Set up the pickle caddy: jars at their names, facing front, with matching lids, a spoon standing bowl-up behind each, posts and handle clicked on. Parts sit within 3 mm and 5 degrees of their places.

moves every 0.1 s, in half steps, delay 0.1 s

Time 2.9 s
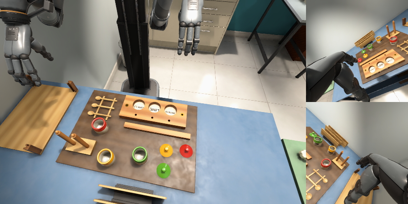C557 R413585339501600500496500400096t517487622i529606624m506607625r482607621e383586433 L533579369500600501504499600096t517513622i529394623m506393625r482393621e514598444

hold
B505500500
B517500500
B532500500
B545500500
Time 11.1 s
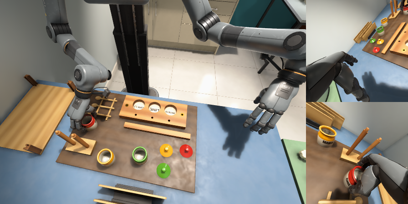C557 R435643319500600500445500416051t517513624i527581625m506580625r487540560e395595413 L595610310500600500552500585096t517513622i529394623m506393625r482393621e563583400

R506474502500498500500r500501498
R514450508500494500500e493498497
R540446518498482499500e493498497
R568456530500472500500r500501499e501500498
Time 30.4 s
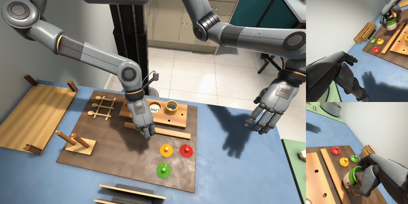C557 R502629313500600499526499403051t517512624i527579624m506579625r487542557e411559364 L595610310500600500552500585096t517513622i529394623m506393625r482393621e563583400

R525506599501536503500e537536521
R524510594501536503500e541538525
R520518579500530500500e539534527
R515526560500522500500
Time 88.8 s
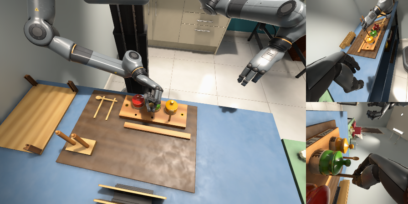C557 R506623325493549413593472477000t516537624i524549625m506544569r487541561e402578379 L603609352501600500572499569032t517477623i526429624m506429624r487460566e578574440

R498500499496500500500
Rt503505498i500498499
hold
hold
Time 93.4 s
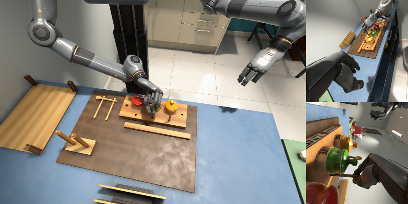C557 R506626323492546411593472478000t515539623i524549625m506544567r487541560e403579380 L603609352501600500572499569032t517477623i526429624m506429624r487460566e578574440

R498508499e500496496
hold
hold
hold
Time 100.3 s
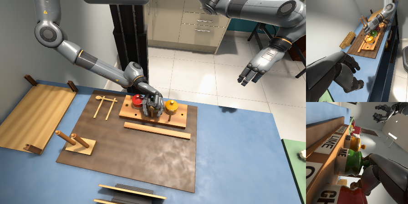C557 R506632324493537407593468480022t517520623i526572624m506544574r487540565e407581381 L603609352501600500572499569032t517477623i526429624m506429624r487460566e578575440

Rm500500501
Rt500501500r500500501
hold
hold
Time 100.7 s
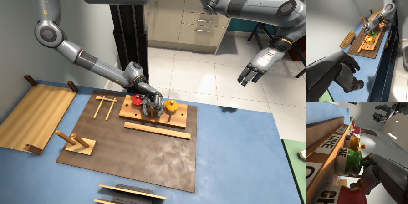C557 R507632324493537407593468480021t517521624i526573625m506544574r487540566e407581381 L603609352501600500572499569032t517477623i526429624m506429624r487460566e578575440

hold
R501472509
R503442519e480488490
R503418519e476482486
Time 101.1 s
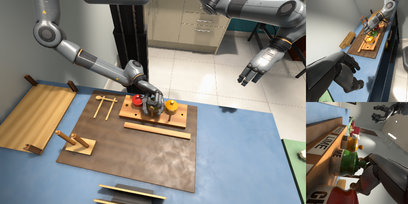C557 R507628325493537408593468480021t517521623i526573625m506544574r487540567e406581381 L603609352501600500572499569032t517477623i526429624m506429624r487460566e578575440

R500408517502502501500e475484488
R482428517514514497500
R463456517528526494500
R450486521538532492500
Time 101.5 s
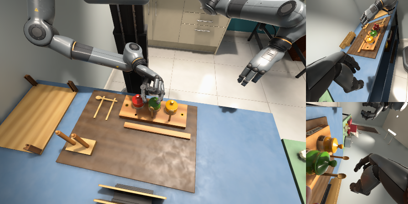C557 R503611329486548413590469468021t517521623i526573625m506544574r487540567e399579381 L603609352500600500572499569032t517477623i526429624m506429624r487460566e578574440

R444502521541536489500
R444512521540538486500e488524534
R443516518540538486500
R443518518539536483500
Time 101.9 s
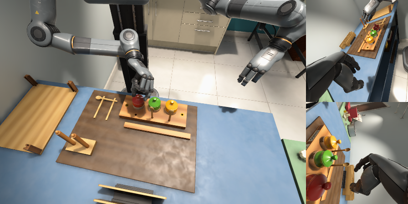C557 R492613334473570434577474441021t517521623i526573625m506544574r487540567e397583387 L603609352501600500572499569032t517477623i526429624m506429624r487460566e578574440

R441520517538536481500
R441520517535536478500
R440520519532536474500
R439522518529536471500
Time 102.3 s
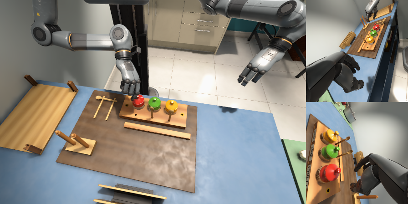C557 R478619340474591468551485415021t517521623i526573625m506544574r487540567e391589399 L603609352500600500572499569032t517477623i526429624m506429624r487460566e578574440

R439522518528536468500e462510556
R439522518526536467500e458506561
R439524518522536466500e457504569
R438524520520536463500e453500578
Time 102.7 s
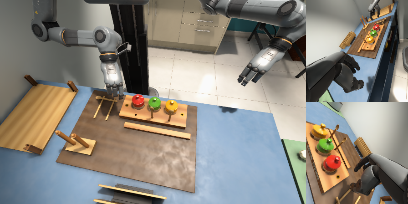C557 R465624344494599492523493403021t517521623i526573625m506544574r487540567e382591413 L603609352500600500572499569032t517477623i526429624m506429624r487460566e578574440

R437524522516536461500e453494584
R435524523514536460500
R435526523512536460500
R436528526508536458500
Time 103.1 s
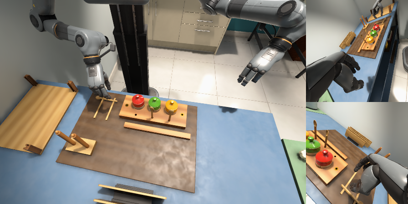C557 R452629350524597500496501400021t517521623i526573625m506544574r487540567e373588433 L603609352500600500572499569032t517477623i526429624m506429624r487460566e578574440

R436528526502534458500
R437532526500534457500
R440534525499534459500
R448538522497530464500
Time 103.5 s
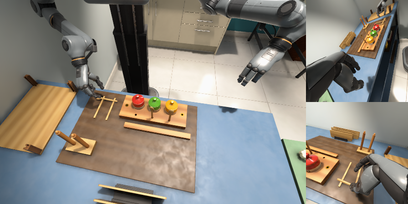C557 R440635355552585492472508404021t517521623i526573625m506544574r487540567e369581455 L603609352500600500572499569032t517477623i526429624m506429624r487460566e578574440

R460540518496524472500
R476534512498514484500
R489526506499506493500
R496516500
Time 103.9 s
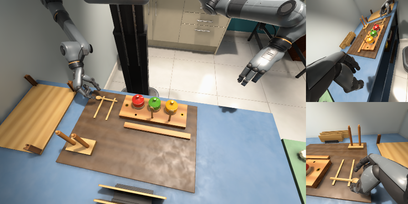C557 R434642357562577484462511408021t517521623i526573625m506544574r487540567e373580465 L603609352501600500572499569032t517477623i526429624m506429624r487460566e578574440

R498506499498502499500
hold
hold
hold
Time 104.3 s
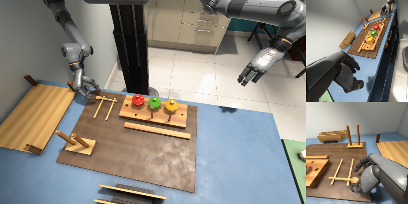C557 R434643357562576482461510408021t517521623i526573625m506544574r487540567e375581466 L603609352501600500572499569032t517477623i526429624m506429624r487460566e578574440

hold
R503518499502504501500
R504532500503508499500
R504530502e526514504
R501522503500504500500e513508501
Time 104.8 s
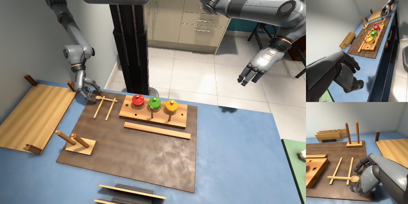C557 R435647357562576481458512410021t517521623i526573625m506544574r487540567e380583467 L603609352501600500572499569032t517477623i526429624m506429624r487460566e578574440

R500512500e504504500
Re503500499
hold
hold
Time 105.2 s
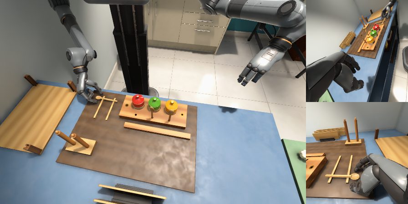C557 R435650357562576480457511410021t517521623i526573625m506544574r487540567e381583467 L603609352501600500572499569032t517477623i526429624m506429624r487460566e578574440

Rt500502500i500498500
Rt500504500i500496500
hold
Rt500504500i500496500
Rt500503500i500496500
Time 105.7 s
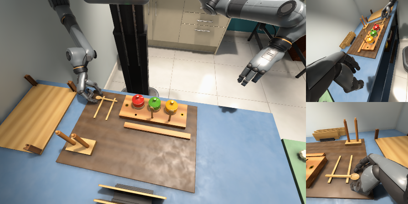C557 R435649357562576480457511410016t517524623i526569625m506544574r487540567e381583467 L603609352501600500572499569032t517477623i526429624m506429624r487460566e578574440

Rt500503500i500496500
Rt500503500i500496500
Rt500503500i500496500
Rt500504500i500496500
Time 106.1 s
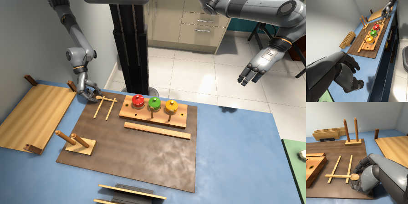C557 R435649357562576480457511410010t517527623i525564625m506544574r487540567e381583467 L603609352501600500572499569032t517477623i526429624m506429624r487460566e578574440

Rt500504500i500496500
Rt500502499i500497499
Rt501503499i500496499m500500497r500500497
Rt501506499i500494499
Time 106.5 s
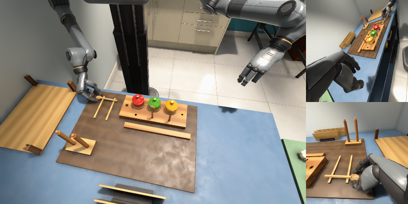C557 R435649357562576480457511410008t516528624i525563625m506544574r487540566e381583467 L603609352501600500572499569032t517477623i526429624m506429624r487460566e578574440

Rm500500497r500500497
Rm500500497r500500497
hold
hold
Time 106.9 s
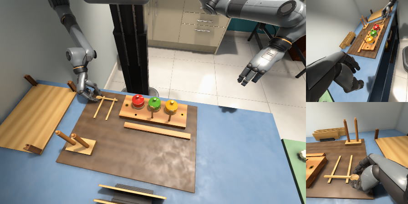C557 R435649357562576480457511410007t517529624i525562626m506544570r487540562e381583467 L603609352501600500572499569032t517477623i526429624m506429624r487460566e578574440

R503470499499498502500t501505499m500500498r500501499
R506438496500496504500
R518414488503486514500
R532404479503474525500
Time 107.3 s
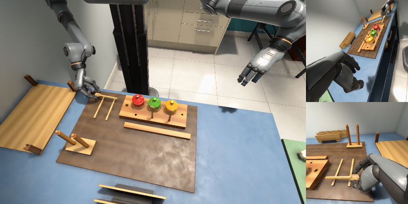C557 R436638356559579483461510409007t516529624i525562626m506544568r487541561e375581464 L603609352501600500572499569032t517477623i526429624m506429624r487460566e578574440

R545412473502464533500
R550426473499460539500
R553438472496460542500
R552446474494458541500e498514376
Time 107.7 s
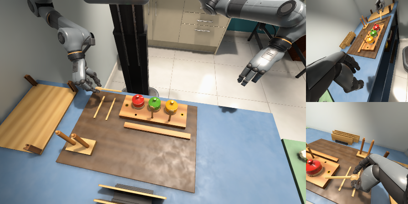C557 R446622351537593496486502401007t516529624i525562626m506544568r487541561e367583441 L603609352501600500572499569032t517477623i526429624m506429624r487460566e578574440

R554454474492458540500e508510378
R552460474491458539500
R552464474491460539500
R553466476489460539500
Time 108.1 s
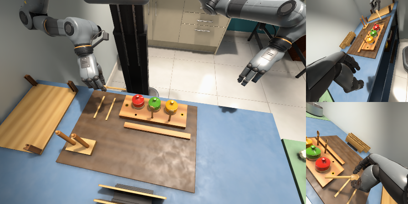C557 R455614346512599498514496401007t516529624i525562626m506544568r487541561e369585422 L603609352501600500572499569032t517477623i526429624m506429624r487460566e578574440

R554468479484460534500
R551470480479460530500
R550474479473460528500
R549476481470458527500
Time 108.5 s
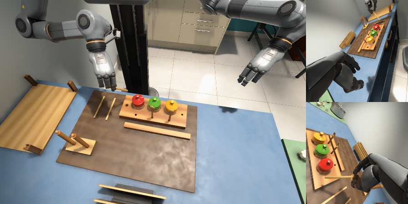C557 R465608341488598484544491411007t516529624i525562626m506544568r487541561e376583402 L603609352501600500572499569032t517477623i526429624m506429624r487460566e578574440

R549480481469458524500e513474447
R549484481468458521500e511474453
R547490480466458521500e509476461
R546496482466460519500e506478468
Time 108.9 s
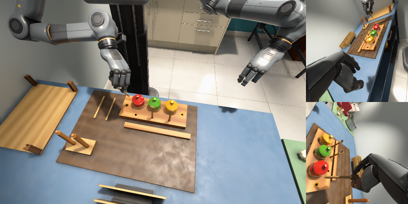C557 R477603335479585452575482436007t516529624i525562626m506544568r487541561e380577388 L603609352501600500572499569032t517477623i526429624m506429624r487460566e578575440

R544508481465460516500
R540520482466460514500
R531538487471466512500
R522550489480476507500
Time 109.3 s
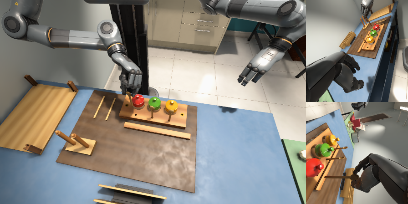C557 R486607330486568428591480464007t516529624i525562626m506544568r487541561e381574384 L603609352501600500572499569032t517477623i526429624m506429624r487460566e578574440

R513546494488486502500
R504532500
R500518500
hold
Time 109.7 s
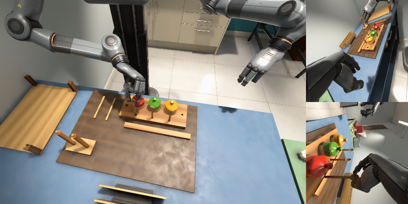C557 R488614330490564424593479471007t516529624i525562626m506544568r487541561e382576386 L603609352501600500572499569032t517477623i526429624m506429624r487460566e578574440

hold
R498500499
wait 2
R497504503499498497500
R496508505497496497500e490498504
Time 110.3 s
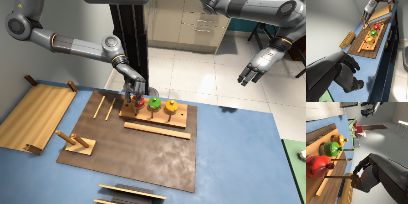C557 R488614329490564424593479471007t516529624i525562626m506544568r487541561e382576386 L603609352501600500572499569032t517477623i526429624m506429624r487460566e578574440

R495510507497496497500e491500505
R496508505497498497500e493502506
R498506504499498497500
hold
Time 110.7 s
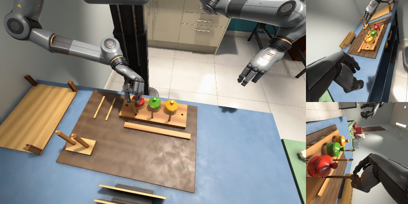C557 R487616331494563422593476473007t516529624i525562626m506544568r487541561e380576388 L603609352501600500572499569032t517477623i526429624m506429624r487460566e578575440

hold
R499502502498500499500
R501506503496500498500
R501508503
